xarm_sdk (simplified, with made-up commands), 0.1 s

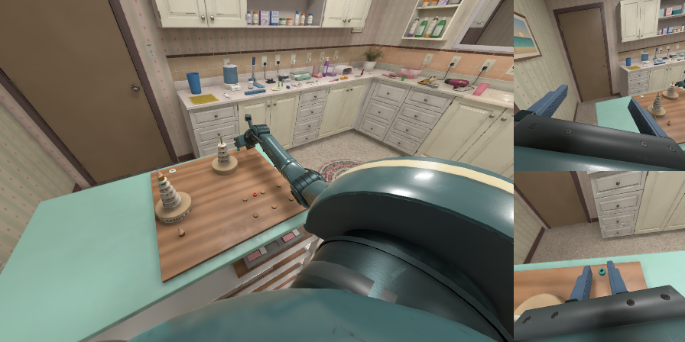R 688 -499 925, 79 -10 -60, -11 -99 1, 28. L 338 367 1315, 93 -35 -7, -35 -86 -38, 110. Base. Head -43 40. Camera 91 -58 1362, 56 -52 -64, -68 -73 0
right.set_servo_cartesian([688.0, -499.2, 924.8, 179.2, -53.2, -6.0])
right.set_gripper_position(218)
left.set_servo_cartesian([337.9, 367.4, 1315.1, -100.5, -67.4, -101.1])
left.set_gripper_position(850)
base.move(0.0, 0.0, 0.0)
head.move(-43.1, 40.0)

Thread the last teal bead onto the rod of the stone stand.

right.set_servo_cartesian([691.6, -499.8, 919.8, 179.2, -53.2, -6.0])
right.set_gripper_position(195)
left.set_servo_cartesian([337.6, 367.2, 1315.0, -100.5, -67.4, -101.1])
base.move(-0.1, -0.1, 0.0)
